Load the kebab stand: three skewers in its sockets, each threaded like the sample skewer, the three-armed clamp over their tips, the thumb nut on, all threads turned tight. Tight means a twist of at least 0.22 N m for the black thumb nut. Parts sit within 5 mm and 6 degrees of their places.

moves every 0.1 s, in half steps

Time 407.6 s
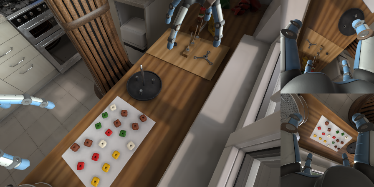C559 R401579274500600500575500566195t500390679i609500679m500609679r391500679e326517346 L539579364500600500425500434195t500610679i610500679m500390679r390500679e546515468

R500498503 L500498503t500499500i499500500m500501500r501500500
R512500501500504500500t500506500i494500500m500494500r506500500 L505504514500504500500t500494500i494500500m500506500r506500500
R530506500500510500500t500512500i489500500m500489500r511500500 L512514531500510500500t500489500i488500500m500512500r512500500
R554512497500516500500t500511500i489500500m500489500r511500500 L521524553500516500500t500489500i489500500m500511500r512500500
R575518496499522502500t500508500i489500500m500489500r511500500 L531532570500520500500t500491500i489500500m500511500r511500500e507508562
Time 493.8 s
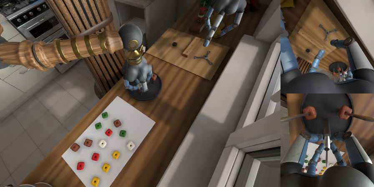C559 R484637344500600500547500412029t500474676i524500676m500523676r476500676e382552326 L587611402500600500579500439036t500528679i646500657m500472679r354500657e576502499

R497498500t500498500i502500500m500502500r498500500
Rt500498500i503500500m500503500r497500500
R498492499t500497500i503500500m500503500r497500500
R497472500t500496501i506500501m500506501r495500501
R497450500t500495502i507500502m500507502r494500502
R497426500t500495502i506500502m500507502r494500502e505472479
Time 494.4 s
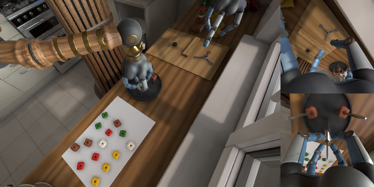C559 R484632344500600500547500412041t500469677i530500677m500529677r470500677e382551324 L587611402500600500579500439036t500528679i646500657m500472679r354500657e576502499

R497408500i504500501m500505502r495500501e509464474
R497410498500498500500i503500501r497500501e509464477
R498426493500496500500m500502501r498500501e509468481
R494454478502494501500t500499500
R488480459502492501500
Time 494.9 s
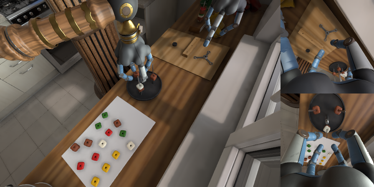C559 R484611341500600500550500413049t500466679i535500679m500534679r465500679e382542319 L587610402500600500579500439036t500528679i646500657m500472679r354500657e576501499

R484508437500492500500
R482530420500492500500
R479540410500490500500e483488493
R480542406500490500500e486486492
R480542406498490499500e489492495
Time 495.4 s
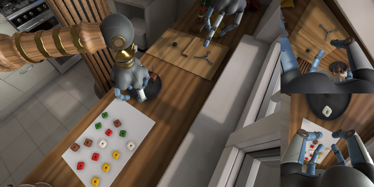C559 R480619319500600501557501418050t500465679i535500679m500534679r465500679e376539316 L587610402500600500579500439036t500528679i646500657m500472679r354500657e576501499

R477542406498490499500e492496497
R477542406498490499500e500496497
R479542407498490499500e507496498
R480542409498490499500e516498499
R480540409498492499500e520498500
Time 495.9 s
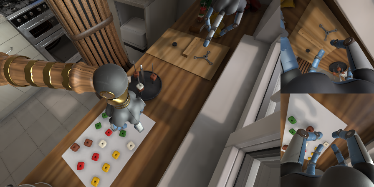C559 R475631293500600501565501424050t500465679i535500679m500535679r465500679e375538316 L586610402500600500579500439036t500528679i646500657m500472679r354500657e576502499

R481538414498492499500e524498501
R482534423498492499500
R486532441497492498500
R491530461496494499500
R495524484
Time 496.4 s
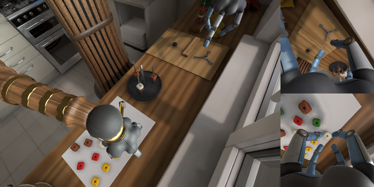C559 R471642274500600501570501429050t500465679i535500679m500535679r465500679e381538316 L586610402500600500579500439036t500528679i646500657m500472679r354500657e576501499

R498518499
R499510502
hold
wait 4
R498498503
hold
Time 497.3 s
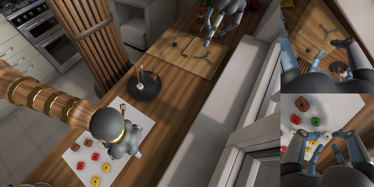C559 R471644273500600500570500429050t500465679i535500679m500535679r465500679e382539317 L586610402500600500579500439036t500528679i646500657m500472679r354500657e576501499

hold
R499498502
hold
Rt500502500i497500500m500498500r503500500
Rt500501500i498500499m500498499r503500499
Rt500504498i493500497m500493497r507500497
Rt500503500i498500500m500497500r502500500
Rt500502500i497500500m500498500r503500500
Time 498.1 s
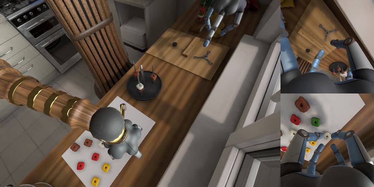C559 R471644273500600500570500429042t500468678i530500677m500530677r470500677e382539317 L586610402500600500579500439036t500528679i646500657m500472679r354500657e576501499

Rt500503499i495500498m500495498r506500498
Rt500499501i501500501m500501501r499500501
Rt500502499i498500499m500498499r502500499
R497500500t500499501i503500502m500503502r496500502
R497510500500506500500t500501500i499500500m500499500r502500500
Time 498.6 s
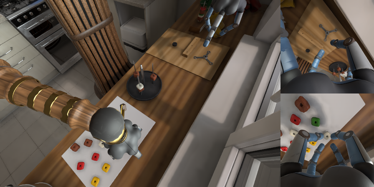C559 R471645273500600500570500429040t500470678i529500678m500529678r471500678e382539317 L586610402500600500579500439036t500528679i646500657m500472679r354500657e576501499

R498520503501514498500t500504499i494500498m500495498r506500498
R498528503501518498500t500500501i501500501m500501501r498500501
R499530502500516500500e526510509
R499530502500510500500
R497524500t500499500
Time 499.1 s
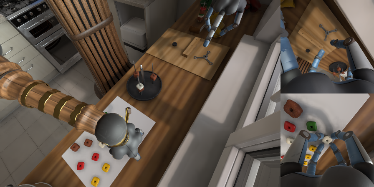C559 R471653273500600501560501420040t500470679i530500679m500530679r470500679e385543319 L587610402500600500579500439036t500528679i646500657m500472679r354500657e576501499

R499512502i501500500
R499502502
Ri501500500m499502500r499500500
hold
Rt500502500i498500500m499498500r502500500
Rt500504500i496500500m500496500r504500500
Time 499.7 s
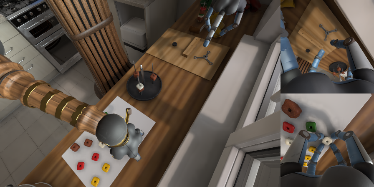C559 R471654273500600501560500420039t500471679i529500679m500529678r471500678e386543320 L586611402500600500579500439036t500528679i646500657m500472679r354500657e576502499

Rt500504500
Rt500504500i496500500m500496500r504500500
Rt500504500i496500500m500496500r504500500
Rt500499500i499500500m500501500r499500500
Rt500503499i495500498m500496498r504500498
Rt500506497i491500496m500492496r509500496
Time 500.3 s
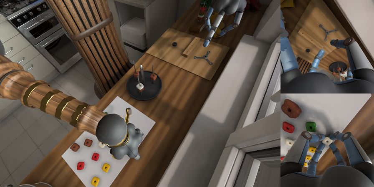C559 R471654273500600501560500420030t500475678i524500678m500525678r475500678e386543320 L587611402500600500579500439036t500528679i646500657m500472679r354500657e576502499

R498498503t500507497i490500495m500489495r511500495
R499478504498498499500
R501456508498496499500m500491496r509500496
R509446529500494500500
R519448556500492500500e493484490
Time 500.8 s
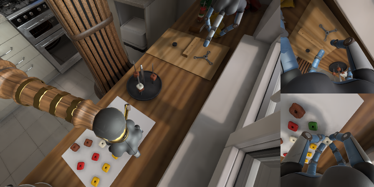C559 R473646276501600500563500422027t500477678i523500678m500523677r477500677e382542318 L586610402500600500579500439036t500528679i646500657m500472679r354500657e576501499

R526448576500490500500e498484489
R533446584502490501500e503486492
R534446589502490501500e512490494
R534444589502488501500e515490496
R534444589502488501500e521488495
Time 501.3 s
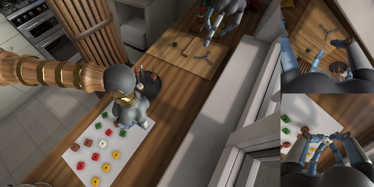C559 R481632299500600499570499428027t500477678i523500678m500523677r477500677e380538316 L587610402500600500579500439036t500528679i646500657m500472679r354500657e576501499

R535444588502490501500e528488496
R534446589502490501500e532490496
R534448589503488500500e537490497
R535452590503488500500e543490499
R534454592502490501500e548492503
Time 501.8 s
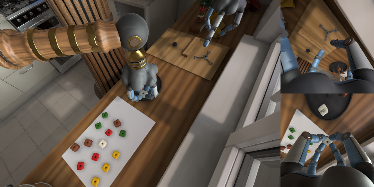C559 R491617324501600500577499436027t500477678i523500678m500523677r477500677e387535315 L587610402500600500579500439036t500528679i646500657m500472679r354500657e576502499

R535460595502490501500e554494505
R536468596500488500500e558496508
R534476592500488500500e558500513
R530482584503490500500e554502515
R523488567503492500500e545502513
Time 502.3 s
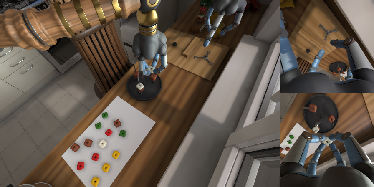C559 R501609349500600500583500444027t500477678i523500678m500523677r477500677e401534317 L587611402500600500579500439036t500528679i646500657m500472679r354500657e576501499

R518494550500494500500
R511498533
R503498520501498498500
hold
hold
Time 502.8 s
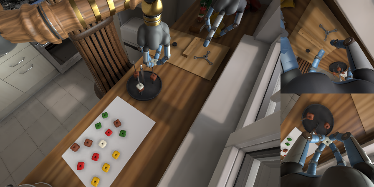C559 R504609357500600500585500447027t500477678i523500678m500523677r477500677e406534319 L587611402500600500579500439036t500528679i646500657m500472679r354500657e576501499

R497500500
hold
hold
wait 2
Rt500506497i492501496r509499496
hold
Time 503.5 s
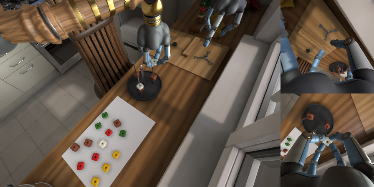C559 R504609357500600500585500447027t500477678i523500678m500523677r477500677e406535319 L587611402500600500579500439036t500528679i646500657m500472679r354500657e576501499

R496498499
hold
R496498499
hold
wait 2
R496500505
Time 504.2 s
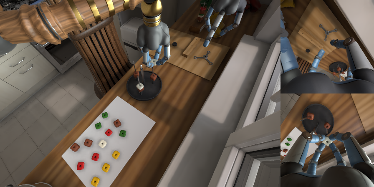C559 R504609357500600500585500447026t500477678i523500678m500523677r477500678e406535319 L587611402500600500579500439036t500528679i646500657m500472679r354500657e576501499

R494502508
R493504510
R493504510
R494506508
R494506508
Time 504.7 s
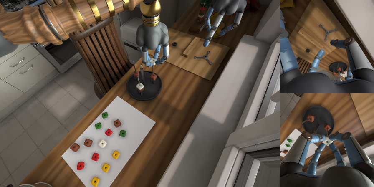C559 R503610359500600500585500447026t500477678i523500678m500523677r477500678e406536320 L587611402500600500579500439036t500528679i646500657m500472679r354500657e576501499

R496506509
R497506508
R496508505
R496510502
R496510499
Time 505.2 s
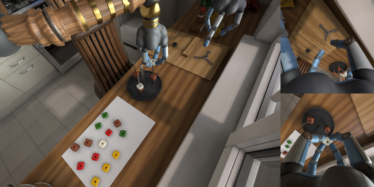C559 R503613361500600500585500447026t500477678i523500678m500523677r477500678e406538321 L587611402500600500579500439036t500528679i646500657m500472679r354500657e576501499

R496508499
R497506500
hold
hold
R497518500e506500502
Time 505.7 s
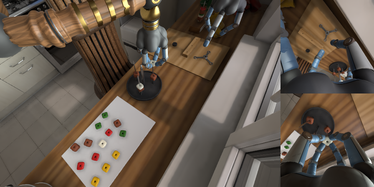C559 R503614361500600500585500447026t500477678i523500678m500523677r477500678e406538321 L587611402500600500579500439036t500528679i646500657m500472679r354500657e576501499

R497540500
R497558500
R497570500
R497568500
R496556502e505518514
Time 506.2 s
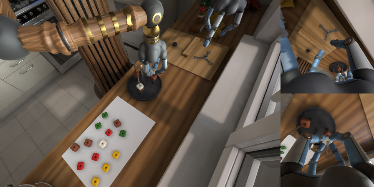C559 R503631361500600500585500447026t500477678i523500678m500523677r477500678e405545325 L587611402500600500579500439036t500528679i646500657m500472679r354500657e576501499

R497540500
R497526500
R496512502
hold
hold
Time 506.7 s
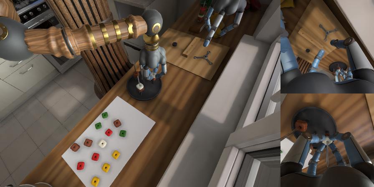C559 R503637361500600500585500447026t500477678i523500678m500523677r477500678e405547327 L587611402500600500579500439036t500528679i646500657m500472679r354500657e576501499

Rt500504498i494500498m499494498r507500497
R498500499t500502499i498500499m500498499r502500499
Rt500499500i501500500m500501500r499500500
R497498500r499500500
Rt500498500i502500500m500502500r498500500
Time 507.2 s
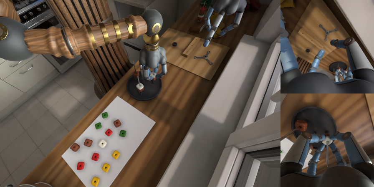C559 R503637361500600500585500447030t500476678i524500678m500525678r475500678e405547327 L587611402500600500579500439036t500528679i646500657m500472679r354500657e576501499

R497492500t500497500i502500500m500502500r498500500
R497474500t500496500i503500500m500503500r497500500
R497450500i504500500m500503500r497500500
R497426500t500497500m500503500r497500500e506470482
R496408499t500498501i503500501m500503501r497500501e509460477
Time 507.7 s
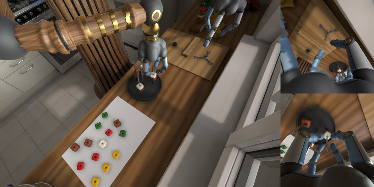C559 R503624361501600500585499447038t500471678i529500678m500529678r471500678e405543324 L587611402500600500579500439036t500528679i646500657m500472679r354500657e576501499

R495404496e507460478
R491410491502502501500e503464480
R478434476502504501500i501500500e485472479
R462458457499506502500
R449476438499506502500
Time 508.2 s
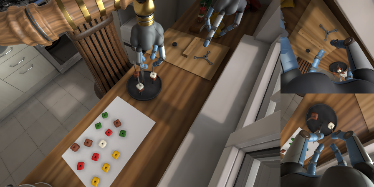C559 R497606354501600499583499444041t500470679i530500679m500530679r470500679e400534317 L587611402500600500579500439036t500528679i646500657m500472679r354500657e576502499

R438488425502506501500e430488481
R433500419502506501500e423490483
R433510419500506500500e425492487
R433520422500508500500
R435524423
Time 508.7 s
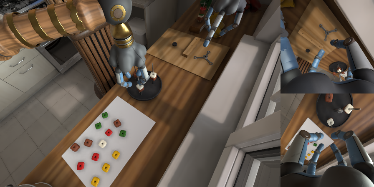C559 R480609331501600500579500439041t500470679i530500679m500530679r470500679e378533313 L586611402500600500579500439036t500528679i646500657m500472679r354500657e576502499

R438532425499506502500
R438538425499506502500e446500503
R440542426500506500500e449500505
R440540426500506500500e452504507
R439542428500506500500e459508509
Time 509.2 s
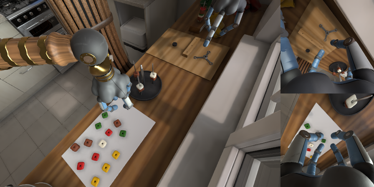C559 R463620310500600501576500435041t500470679i530500679m500530679r470500679e361534315 L586611402500600500579500439036t500528679i646500657m500472679r354500657e576502499

R439542428497506500500e461506509
R439544428497506500500e466506510
R439544428500506500500e471506509
R442542427500506500500e476506509
R442540427498506499500e481508509
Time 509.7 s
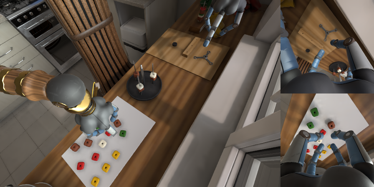C559 R449631291500600501573501431041t500470679i530500679m500530679r470500679e351535317 L586610402500600500579500439036t500528679i646500657m500472679r354500657e576502499

R444538434497506500500e487508508
R451536442497506500500e495508506
R462532457e502508504
R474530471498504499500e506512505
R487524488e510512503
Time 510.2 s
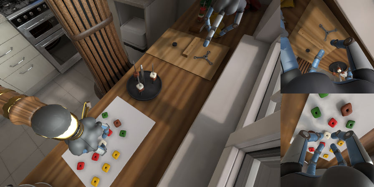C559 R437642276500600500569500428041t500470679i530500679m500530679r470500679e347538320 L586610402500600500579500439036t500528679i646500657m500472679r354500657e576502499

R497518498
R499510502
hold
hold
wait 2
R500498503
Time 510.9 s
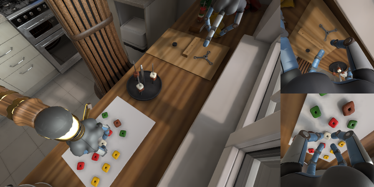C559 R437644276500600500569500428041t500470679i530500679m500530679r470500679e348539320 L586610402500600500579500439036t500528679i646500657m500472679r354500657e576502499

R502496504
hold
hold
hold
R497512500500506500500
R497526500500510500500
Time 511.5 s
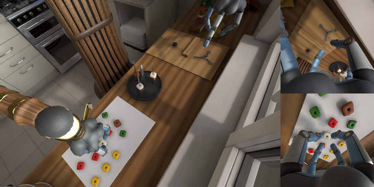C559 R437645276500600500568500427041t500470679i530500679m500530679r470500679e348540320 L586610402500600500579500439036t500528679i646500657m500472679r354500657e576502499

R499532502500512500500
R499532502500510500500
R499528502500506500500
R499520502
R499510502
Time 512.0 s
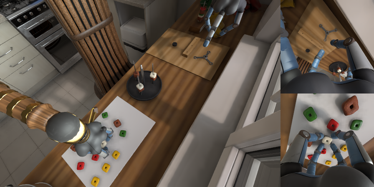C559 R437654276500600500562500422041t500470679i530500679m500530679r470500679e351544323 L586610402500600500579500439036t500528679i646500657m500472679r354500657e576502499

hold
Rt500499500r499500500
Rm500501500
Rt500502500i498500500m500498500r502500500
Rt500504500i496500500m500496500r504500500
hold
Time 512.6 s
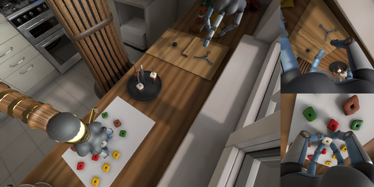C559 R437654276500600500562500422036t500472679i528500679m500528679r472500679e351544323 L586610402500600500579500439036t500528679i646500657m500472679r354500657e576502499

Rt500504500i496500500m500496500r504500500
Rt500504500i496500500m500496500r504500500
Rt500501499i498500499m500498499r502500499
Rt500504498i494500497m500494497r506500497
Rt500506497i490500495m500490495r510500495
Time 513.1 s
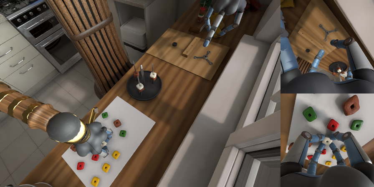C559 R437654276500600500562500422028t500476678i524500678m500524678r476500678e351545323 L586610402500600500579500439036t500528679i646500657m500472679r354500657e576502499

R499496502t500507498m500490496
R499478504500502500500t500506497i491500496e501486491
R503458510500504500500
R510454527500508500500
R521460550500514500500r509500496
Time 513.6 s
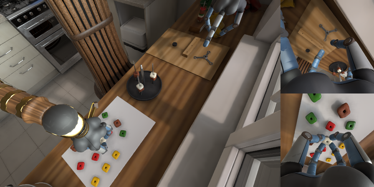C559 R439646280500600500558500419026t500477677i523500677m500523678r477500677e349542322 L586610402500600500579500439036t500528679i646500657m500472679r354500657e576502499

R529462568500516500500
R536462583500518500500e503506502
R538462590500520500500
R538462590502520501500
R539460588502520501500
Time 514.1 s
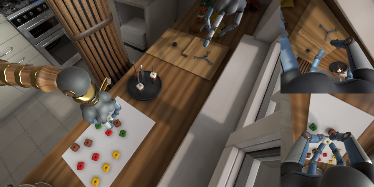C559 R449635303500600499542500409026t500477677i523500677m500523678r477500678e348545324 L586610402500600500579500439036t500528679i646500657m500472679r354500657e576502499

R539460588502518501500e525514503
R538462590500518500500e528514503
R538462590501520498500e531520505
R537462589503520500500e537522507
R537462589502518501500e544522507
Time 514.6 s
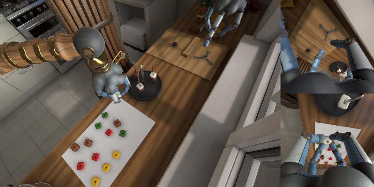C559 R460625328500600500525500403026t500477677i523500677m500523678r477500678e354550326 L586610402500600500579500439036t500528679i646500657m500472679r354500657e576502499

R537462589500518500500e549524508
R537462589500518500500e553526509
R538462587502520501500e559526511
R538462587502520501500e563520509
R534464582500518500500e563494492
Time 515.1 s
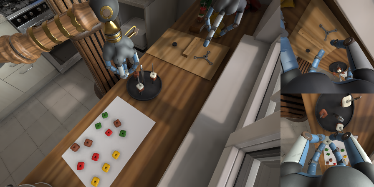C559 R470614353500600500506500400026t500477677i523500677m500523678r477500678e368556329 L587610402500600500579500439036t500528679i646500657m500472679r354500657e576502499

R528468573500514500500e560468472
R522474558501512498500e553464472
R516482542501510498500e539482487
R508488526
R504492515503502500500
